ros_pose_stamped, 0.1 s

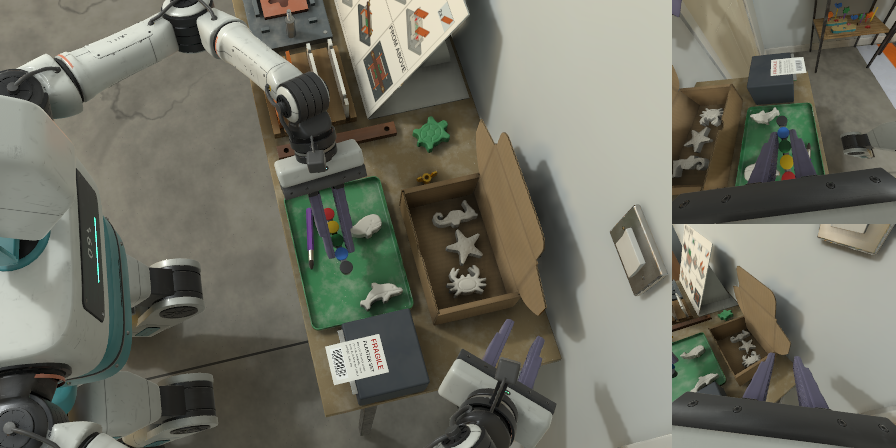R 711 -226 1001, 50 58 -64, 75 -66 -1, 34. L 496 -7 872, 9 -63 -77, -99 -14 0, 21. Base. Camera 439 -408 2033, 5 35 -93, 99 -17 -1
right_pose: {position: {x: 0.7108, y: -0.2261, z: 1.0009}, orientation: {x: -0.825, y: -0.372, z: -0.386, w: 0.177}}
right_gripper: {position: 0.0344}
left_pose: {position: {x: 0.4963, y: -0.0068, z: 0.8720}, orientation: {x: 0.711, y: -0.617, z: 0.255, w: 0.222}}
left_gripper: {position: 0.0209}
base: {forward: 0.0000, left: 0.0000, turn_left: 0.000}

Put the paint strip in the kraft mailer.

right_pose: {position: {x: 0.7108, y: -0.2261, z: 1.0008}, orientation: {x: -0.825, y: -0.372, z: -0.386, w: 0.177}}
left_pose: {position: {x: 0.5272, y: -0.0068, z: 0.8992}, orientation: {x: 0.750, y: -0.569, z: 0.269, w: 0.205}}
left_gripper: {position: 0.0174}
base: {forward: 0.0000, left: -0.0001, turn_left: 0.000}
